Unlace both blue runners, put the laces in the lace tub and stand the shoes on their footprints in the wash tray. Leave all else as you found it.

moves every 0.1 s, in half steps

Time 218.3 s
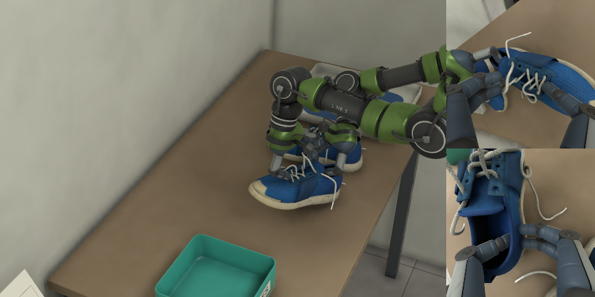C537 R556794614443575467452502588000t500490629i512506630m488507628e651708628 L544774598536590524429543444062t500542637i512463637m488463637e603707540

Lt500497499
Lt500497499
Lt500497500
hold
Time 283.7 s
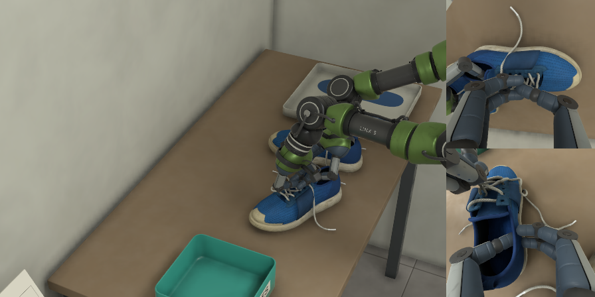C537 R551795611442575468453501588001t500487626i512503628m488507630e646707628 L541785592510595529416524451000t500502628i512496632m488500629e615710530

Lt500518501i500482500m500483501
Lt500523502i500483500m500478502
Lt500523503i500480500m500482502
Lt500512501i500489499m500488501
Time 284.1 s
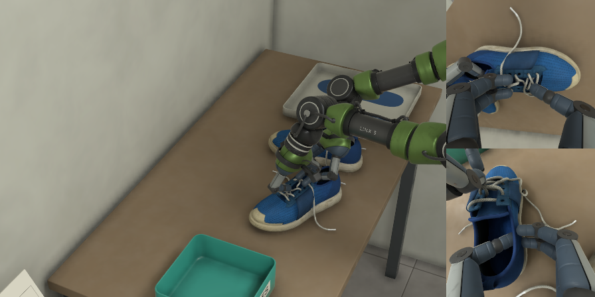C537 R551795611442575468453501588001t500487626i512503628m488507630e646707628 L541785591510595529416524451029t500525629i512478631m488479631e615710530

Li500494499
Li500499500
L501500502t500499500
L503500503
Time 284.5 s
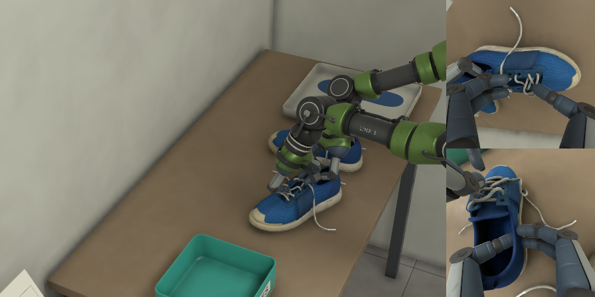C537 R551795611442575468453501588001t500487626i512503628m488507630e646707628 L541785591510595529416524451035t500527629i512475631m488475631e615710530

L506492504
L511478504
L508466503498500496500
L501458506498502490500
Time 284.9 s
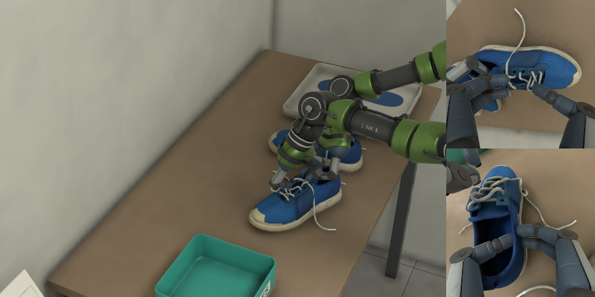C537 R551795611442575468453501588001t500487626i512503628m488507630e646707628 L542782592511595528416524451034t500526629i512475631m488475631e616710530

L486462513496502482500
L473468523496504471500
L464476532493504464500
L460480538493506459500
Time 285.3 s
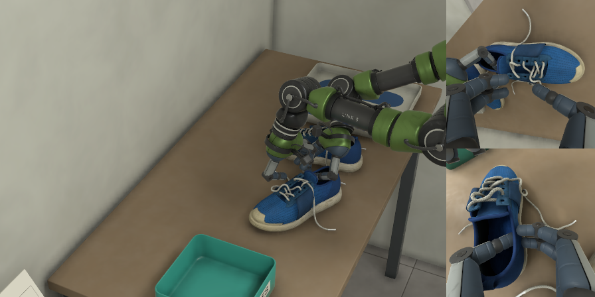C537 R551795611442575468453501588001t500487626i512503628m488507630e646707628 L539777595523594526419534451034t500526629i512475631m488475631e607709536

L466484531493506466500
hold
L493494508
hold
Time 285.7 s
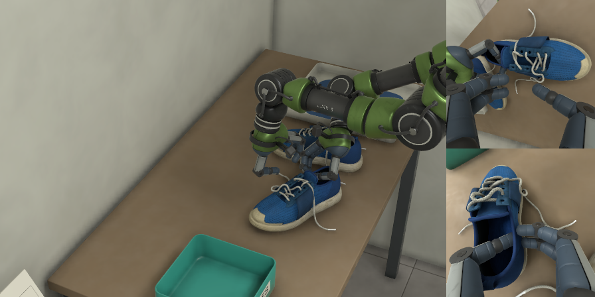C537 R551795611442575468453501588001t500487626i512503628m488507630e646707628 L535775599538590523424544452034t500526629i512475631m488475631e596705543

hold
L500498500
hold
Li500501500m500501500
L508506499492502497500t500491500i500509500m500509500
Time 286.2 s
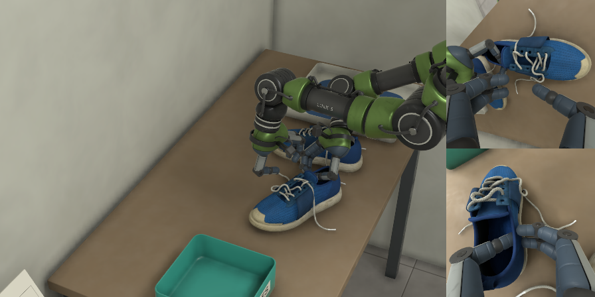C537 R551795611442575468453501588001t500487626i512503628m488507630e646707628 L535775599538590523424544452033t500526629i512476631m488476631e596705543

L518520496482508495500t500498499i500501499m500502499
L528532494474512492500t500492497i500506498m500506498
L532538494470514492500t500495500i500505500m500505500
L532538494474512492500t500497501i500504500m500504500
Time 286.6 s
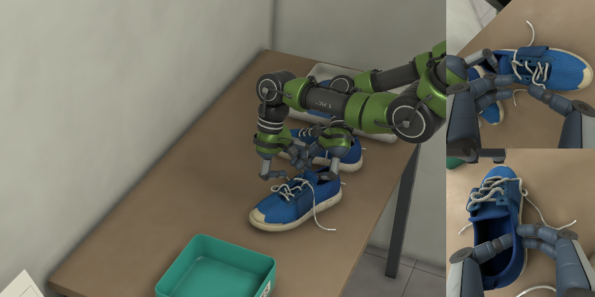C537 R551795611442575468453501588001t500487626i512503628m488507630e646707628 L539780598542590508423541451018t500518628i512482630m488482630e594703547

L529536496480508496500t500497502i500504501m500504501
L525536497489504496500m500502500
L522536499t500493496i500505498m500505498
L515530500t500498500i500503500m500502500
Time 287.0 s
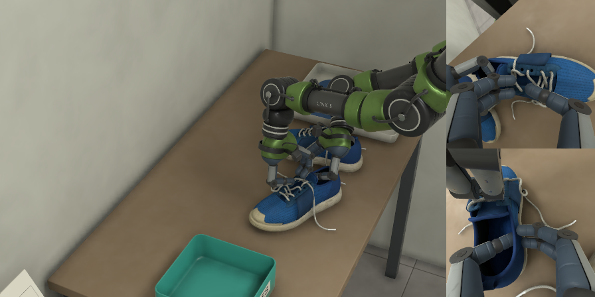C537 R551795611442575468453501588001t500487626i512503628m488507630e646707628 L543786597545590501422539451011t500514628i512486630m488486630e593702550

L511518500t500495497i500504498m500504498
Lt500491495i500507497m500507497
Lt500498500i500501500m500502500
Lt500504503i500498502m500498502
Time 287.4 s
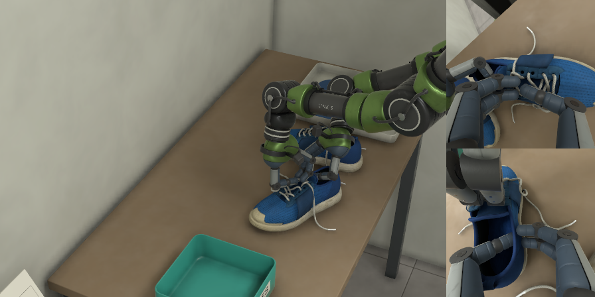C537 R551795611442575468453501588001t500487626i512503628m488507630e646707628 L544787597545589501422539451001t500508626i512490628m488491628e593702551

hold
hold
Lt500496501i500504501m500503502
Lt500496500
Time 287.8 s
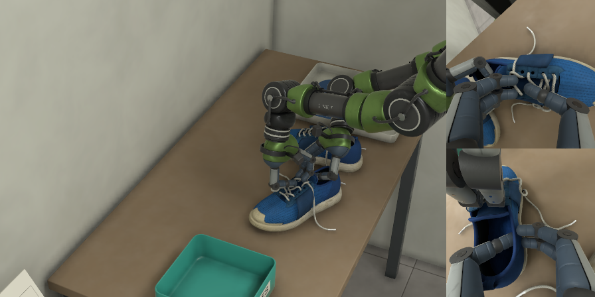C537 R551795611442575468453501588001t500487626i512503628m488507630e646707628 L544787597545589502422539451006t500512629i512489631m488490630e593702550

Lt500495500i500505500m500504501
Lt500495500i500505499m500505500
Lt500495500i500505499m500505500
Lt500495500i500505500
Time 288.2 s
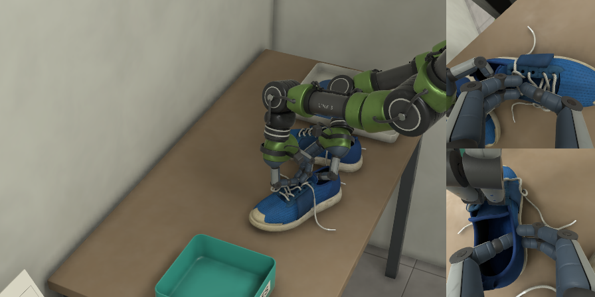C537 R551795611442575468453501588001t500487626i512503628m488507630e646707628 L544787598545590502422539451000t500508630i512494630m488493630e593702550

Lt500495500i500505500m500505500
Lt500494499i500505500m500505500
Lt500495496i500503498m500504498
Lt500489491i500508495m500509495
Lt500483485i500512491m500514491
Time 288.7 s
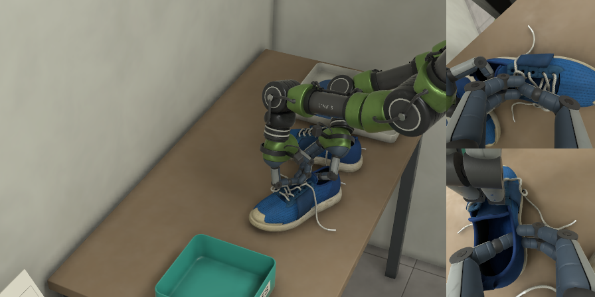C537 R551795611442575468453501588001t500487626i512503628m488507630e646707628 L544787597545590502422539451000t500505630i512497630m488494630e593702550

L501500497t500483486i500513492m500514492
L498494496i500511493
L496488495t500486489
L495482494
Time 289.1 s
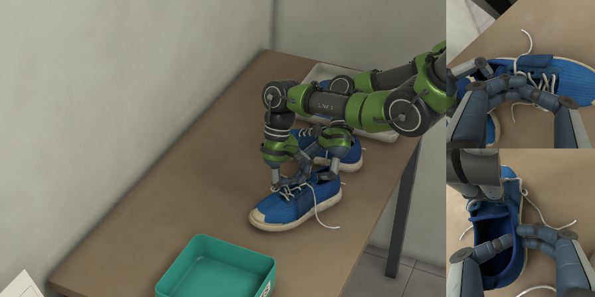C537 R551795611442575468453501588001t500487626i512503628m488507630e646707628 L544786597545589501422539451000t500503628i512500629m488496629e593702550

L492476488
L492470482
L492468473
L493468464
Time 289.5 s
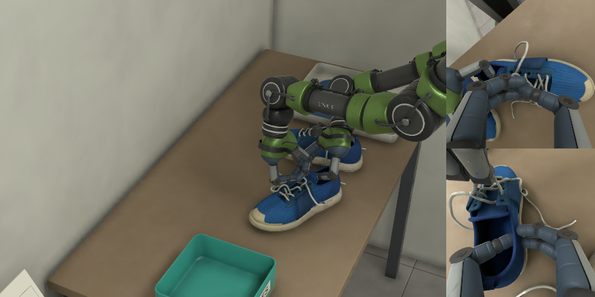C537 R551795611442575468453501588001t500487626i512503628m488507630e646707628 L542782594545590501422539451000t500503628i512500629m488496629e594703548

L496474451
L498480446
L499488459
hold
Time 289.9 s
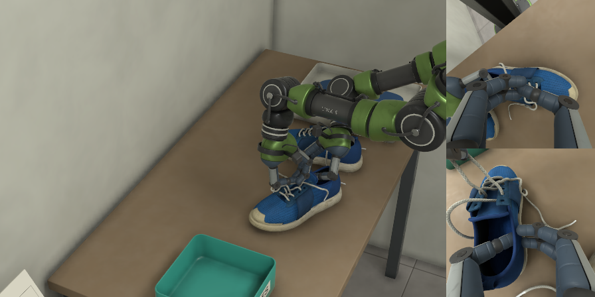C537 R551795611442575468453501588001t500487626i512503628m488507630e646707628 L542779587545590502422539451000t500503628i512500629m488496629e598705543

hold
L501498497
hold
hold
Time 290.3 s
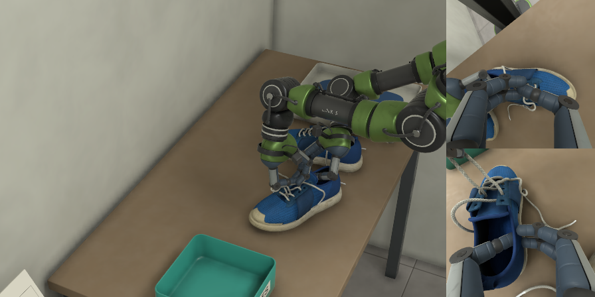C537 R551795611442575468453501588001t500487626i512503628m488507630e646707628 L542779586545589501422539451000t500503628i512500629m488496629e598705543

hold
hold
hold
hold
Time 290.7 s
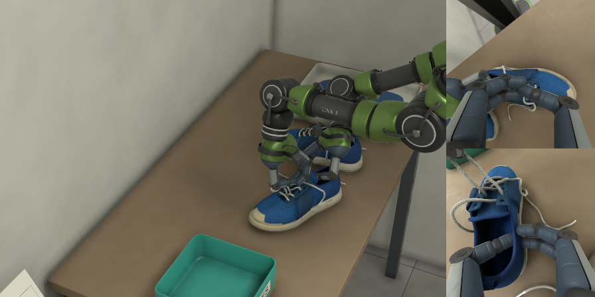C537 R551795611442575468453501588001t500487626i512503628m488507630e646707628 L542779586545589501422539451000t500503628i512500629m488496629e598705543

L501500502t500487490i500508494m500511494
L501502502t500499496i500498499m500501498
L502502505t500513500i500486501m500488500
L503500507t500523502i500481501m500483501
L503486512t500524503m500482502
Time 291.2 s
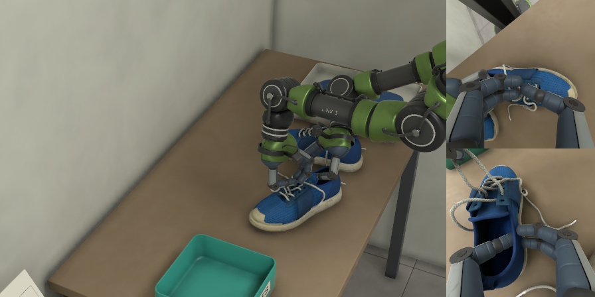C537 R551795611442575468453501588001t500487626i512503628m488507630e646707628 L542779587545589501422539451006t500512628i512490629m488488629e598705543

L499472513501500502500i500485502m500485502
L489466525508496503500t500506500i500491501m500492501
L476472535515492504500t500501500m500496500
L464486551527486506500t500499500m500499500
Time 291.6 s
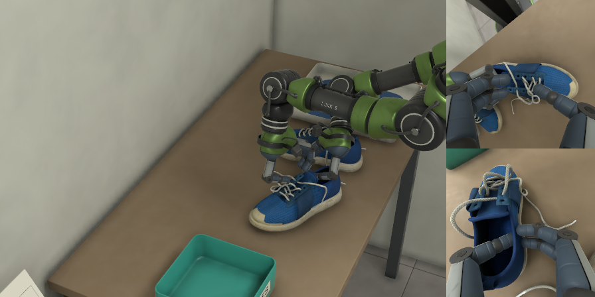C537 R551795611442575468453501588001t500487626i512503628m488507630e646707628 L541775590543590505423540451035t500527629i512476631m488475631e597705544

L459500560532484508500t500499500
L469506549527486507500t500499500
L483504530
hold
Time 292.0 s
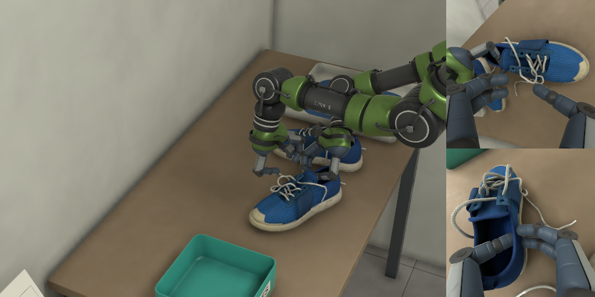C537 R551795611442575468453501588001t500487626i512503628m488507630e646707628 L535775599539589521425544451034t500526630i512475631m488475631e595704544

hold
hold
hold
L504504498500484504500t500495500i500505500m500505500
L506508499500470509500
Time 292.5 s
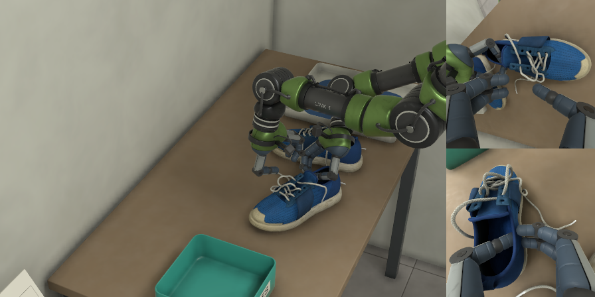C537 R551795611442575468453501588001t500487626i512503628m488507630e646707628 L535775599539590522425545451034t500526629i512475631m488475631e595704544

L510512498499458512500t500495500i500505500m500505500
L511512500499454512500t500495500i500505500m500505500
L510512498499452512500t500495500i500505500m500505500
L511512500499450513500t500498499i500502499m500502499
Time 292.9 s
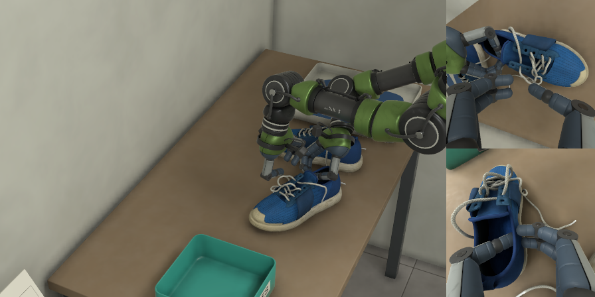C537 R551795611442575468453501588001t500487626i512503628m488507630e646707628 L536777599526592530437540433020t500519629i512482631m488482631e600706542

L510512498499450513500t500493496i500506497m500506497
L511512500499450513500t500497499i500502499m500502499
L511512500499452512500t500493497i500505498m500505498
L511512500497452512500t500502502i500498501m500498501
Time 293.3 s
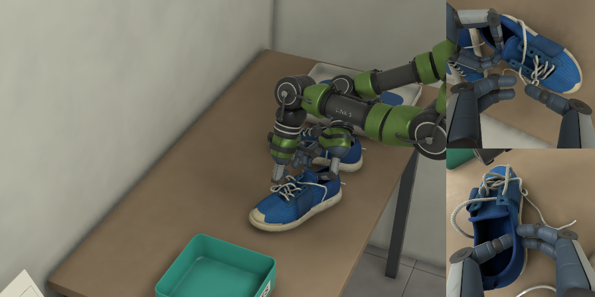C537 R551795611442575468453501588001t500487626i512503628m488507630e646707628 L537779599510593534455535418011t500514627i512486629m488485629e604708539

L509512500498452514500i500499502m500499502
L509514500497454512500i500498502
L508518503499462512500
L505526506499472507500
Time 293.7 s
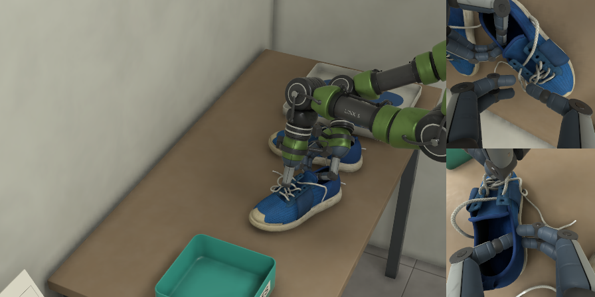C537 R551795611442575468453501588001t500487626i512503628m488507630e646707628 L538781599497594534473532409015t500516629i512485631m488484631e607708538

L502534510500484504500
L497536512501492502500
L498528510
hold
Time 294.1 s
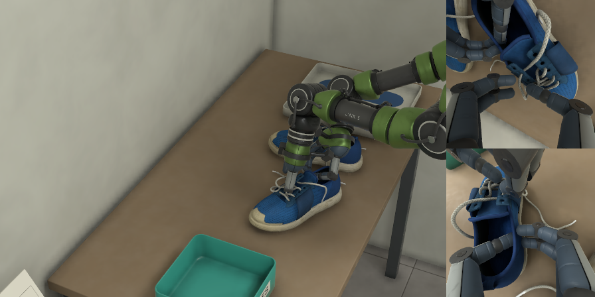C537 R551795611442575468453501588001t500487626i512503628m488507630e646707628 L538787601491594533481531407015t500517629i512485631m488484631e606708540

hold
hold
hold
Lt500496501i500505500m500505500
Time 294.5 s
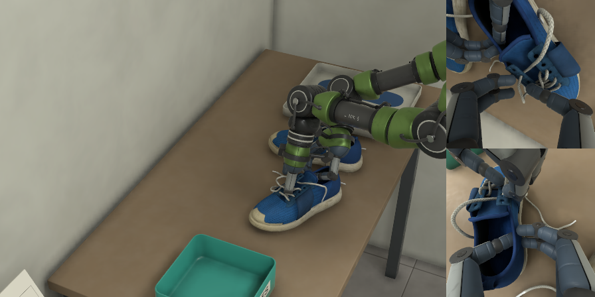C537 R551795611442575468453501588001t500487626i512503628m488507630e646707628 L538788601491594533481531407015t500517629i512485631m488484631e606708540

hold
Lt500495500i500505500m500505500
Lt500495500i500500499m500505500
Lt500495500m500505500
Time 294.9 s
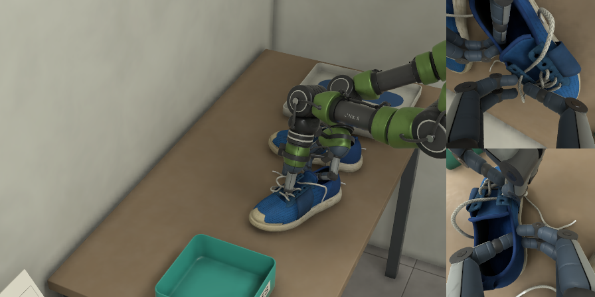C537 R551795611442575468453501588001t500487626i512503628m488507630e646707628 L538787601491594533481531407006t500512630i512488631m488490631e606708540

Lt500495500i500499499m500505500
Lt500495500m500506500
Lt500495500m500506500
Lt500494499m500506499
Lt500498499i500501500m500502498
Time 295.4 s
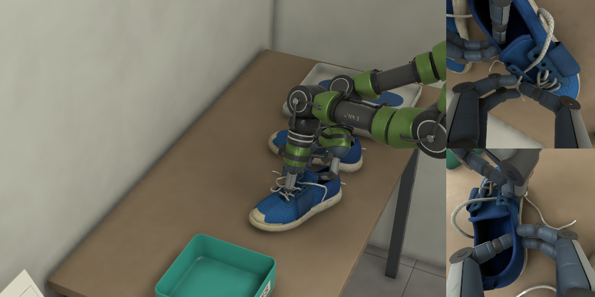C537 R551795611442575468453501588001t500487626i512503628m488507630e646707628 L538788601491594533481531407000t500506631i512486631m488494633e606708540

Lt500493495i500505498m500506496
Lt500491493i500508497m500509494
Lt500492494i500507497
Lt500493495
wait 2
Lt500493495i500504498
Lt500492495m500509495
L500498500
L500494500i500505498
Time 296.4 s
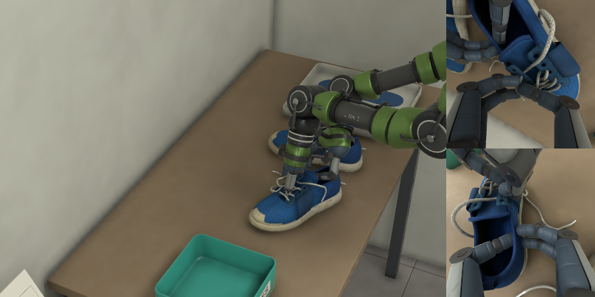C537 R551795611442575468453501588001t500487626i512503628m488507630e646707628 L538788601491594533481531407000t500503628i512491629m488495631e606708540

L497490499t500492494m500510495
L496484495i500505497m500510494
L495476494t500491493i500505497
L495468489
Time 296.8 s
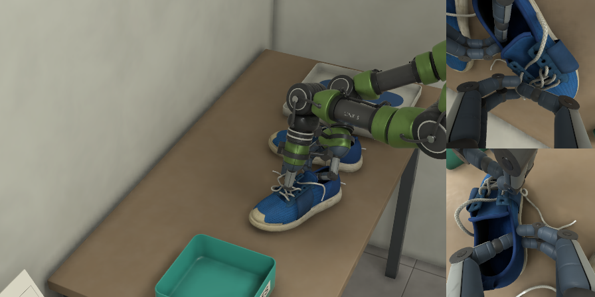C537 R551795611442575468453501588001t500487626i512503628m488507630e646707628 L538786601491594534481531407000t500503628i512491629m488495631e606708540

L495462485t500490493i500506497m500511494
L495456478
L499454468
L503452457t500490493m500510494
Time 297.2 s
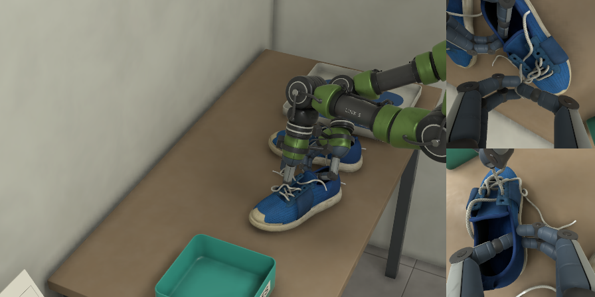C537 R551795611442575468453501588001t500487626i512503628m488507630e646707628 L537779598491594534481531407000t500503628i512491629m488496631e608709538

L512456444
L519460435t500489492i500507496m500511493
L519470441
L513482461
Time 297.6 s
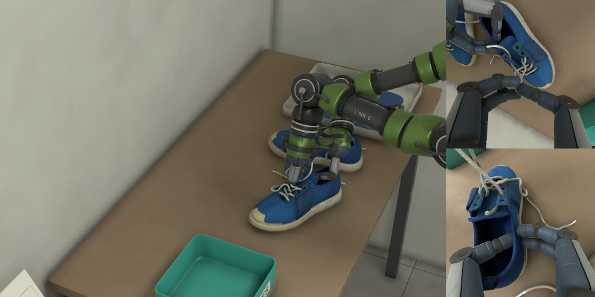C537 R551795611442575468453501588001t500487626i512503628m488507630e646707628 L539773589491594534481531407000t500502628i512491629m488497631e613710531

hold
L502496495t500489491i500508496
Lt500488491m500512492
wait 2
L503500501t500496495i500502498m500504495
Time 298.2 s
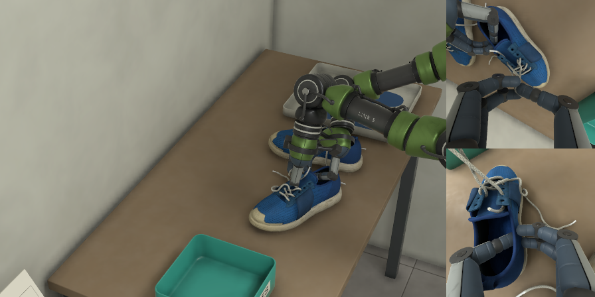C537 R551795611442575468453501588001t500487626i512503628m488507630e646707628 L539771586491594533481531407000t500502627i512491628m488497631e615710530

L501502502t500512500i500492501m500489499
L502504505t500518502i500487502m500483500
L502502510t500524503i500483503m500483501
L505488511i500488502m500484501
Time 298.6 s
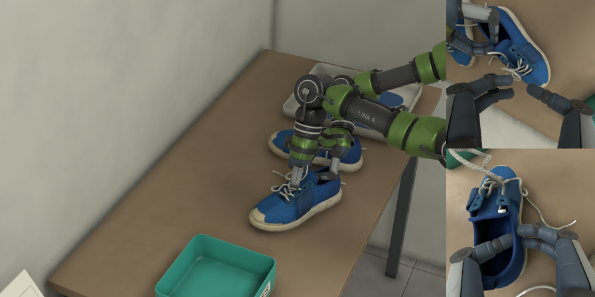C537 R551795611442575468453501588001t500487626i512503628m488507630e646707628 L540772587491594533481531407024t500521629i512479630m488482630e615710530

L507474510500502500500t500509501i500494501m500491501
L505466506501508497500i500498500m500495500
L501470506500516496500
L495484509501526493500
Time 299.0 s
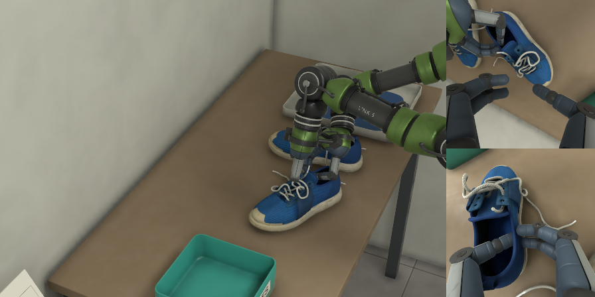C537 R551795611442575468453501588001t500487626i512503628m488507630e646707628 L540768589493594534478532408034t500526630i512475631m488475631e614710531

L491500515500536489500
L490510518501542488500
L488516521501546488500
L488516521501546488500
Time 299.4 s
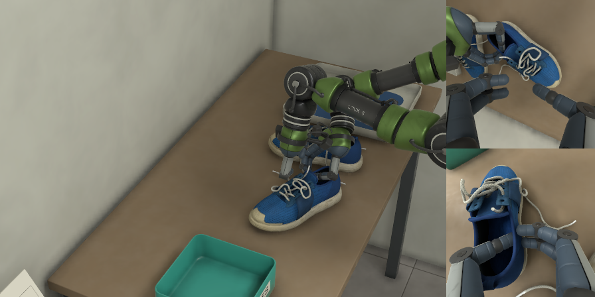C537 R551795611442575468453501588001t500487626i512503628m488507630e646707628 L539768591506594534461534414034t500526630i512475631m488475630e610709533

L488518521501546488500
L488518521501546488500
L488518521502546486500
L488518521501546487500
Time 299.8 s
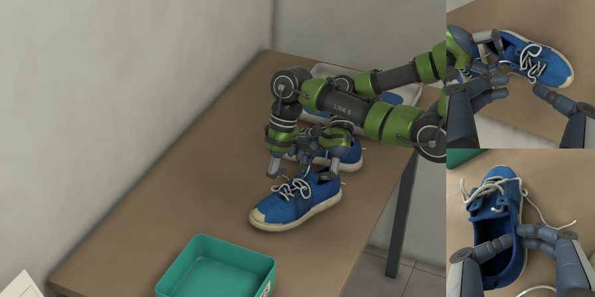C537 R551795611442575468453501588001t500487626i512503628m488507630e646707628 L537772595523592531441539429034t500526630i512475631m488475630e604708538

L488516521503546488500
L488516521501546488500
L489516520501542488500
L491512515501530493500
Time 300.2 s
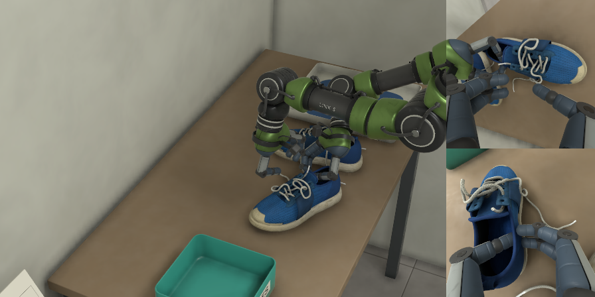C537 R551795611442575468453501588001t500487626i512503628m488507630e646707628 L536774598535590525430543444034t500526630i512475631m488475630e597705543

hold
hold
L500500500500502500500
hold
hold
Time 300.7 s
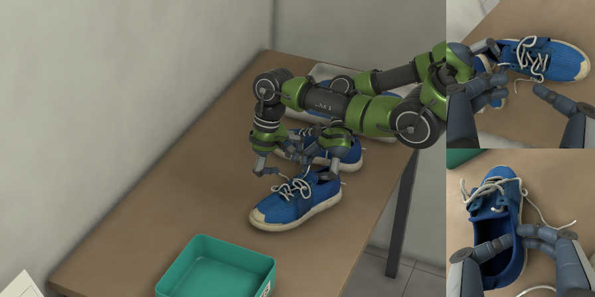C537 R551795611442575468453501588001t500487626i512503628m488507630e646707628 L535775599538589523426545449034t500526630i512475631m488475630e595704544

hold
L514510492495512498500t500491500i500508500m500508500
L527520486489524496500t500498499i500501500m500501500
L537528481485532496500t500492496i500506498m500506498
L539532480485530496500t500495500i500505500m500505500
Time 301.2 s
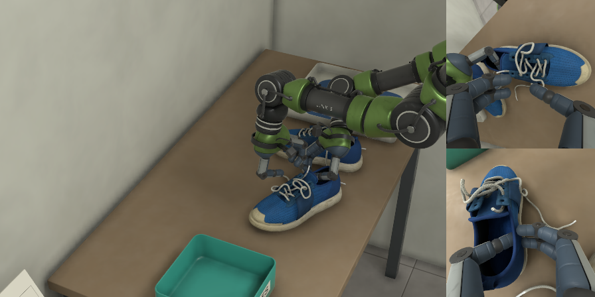C537 R551795611442575468453501588001t500487626i512503628m488507630e646707628 L538777597542590515422544455026t500522629i512478630m488479630e596704545

L535534486488524497500t500496501i500505500m500504500
L530534489490516498500t500497502i500504501m500504501
L524534496t500499500i500501500m500501500
L522534499t500492496i500506498m500506498
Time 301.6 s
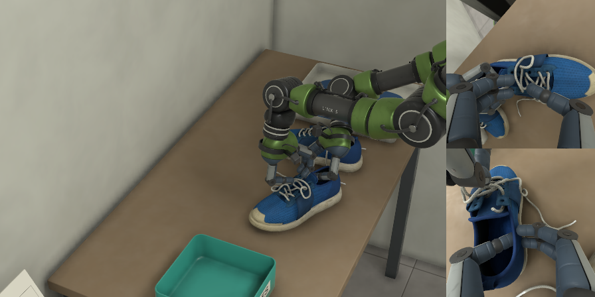C537 R551795611442575468453501588001t500487626i512503628m488507630e646707628 L543783595544590505418542461016t500517629i512484631m488483630e597705545

L513524501t500498500i500502500m500503500
Lt500496498i500504499m500503499
Lt500502502i500499501m500499501
Li500500501m500500501
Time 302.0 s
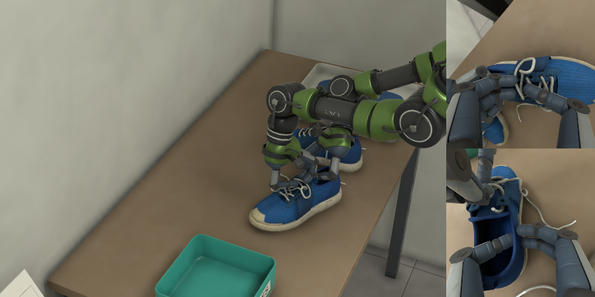C537 R551795611442575468453501588001t500487626i512503628m488507630e646707628 L545786595544590504418542461009t500513628i512487630m488487630e598705545

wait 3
Lt500495500i500505500m500505500
hold
Li500505500m500505500
Lt500495500i500505500m500505500
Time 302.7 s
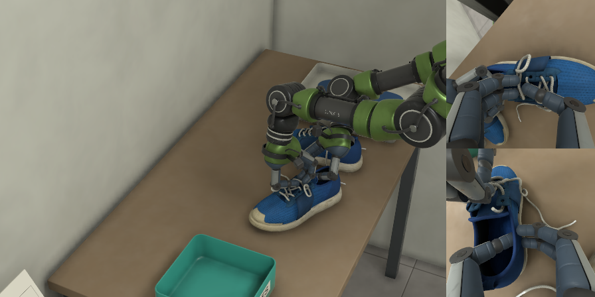C537 R551795611442575468453501588001t500487626i512503628m488507630e646707628 L545786595544590505418542461002t500510629i512491631m488491631e598705545

Lt500496501i500505500m500505500
Lt500496501i500505500m500505500
Lt500495500i500506500m500506500
Lt500494499i500506499m500506499
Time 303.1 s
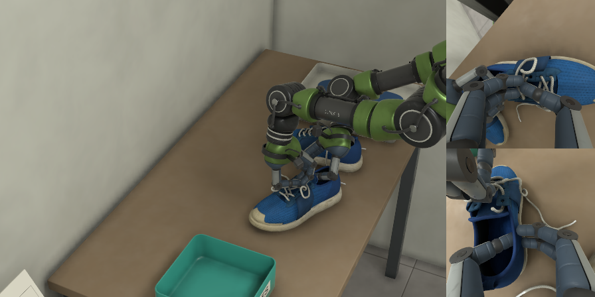C537 R551795611442575468453501588001t500487626i512503628m488507630e646707628 L545786595544590505418542461000t500507631i512496631m488494632e598705545

Lt500498498i500501499m500502498
Lt500491494i500506496m500508495
Lt500485489i500510493m500513492
Lt500482486i500513491m500516490
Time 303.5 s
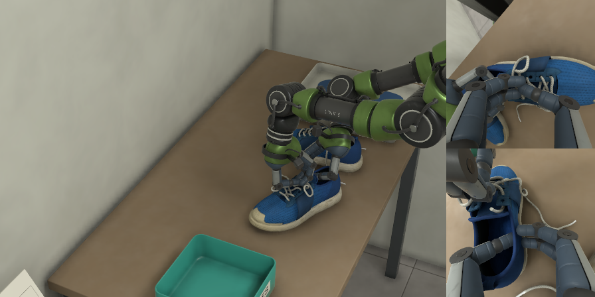C537 R551795611442575468453501588001t500487626i512503628m488507630e646707628 L545786595544590505418542461000t500504629i512499630m488496631e598705545

hold
hold
hold
Lt500486489
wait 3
L499494498
